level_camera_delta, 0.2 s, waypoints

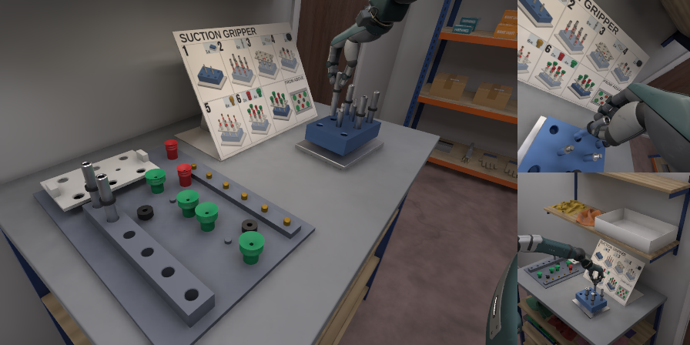R 204 190 729, 0 100 0, -46 0 89, 7, tips 15 35 124, 24 58 125, 6 57 125. Base. Camera 365, 3 54 84, 100 -5 0

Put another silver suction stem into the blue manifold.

R506500506500502500493t501509497i499495498m500495498
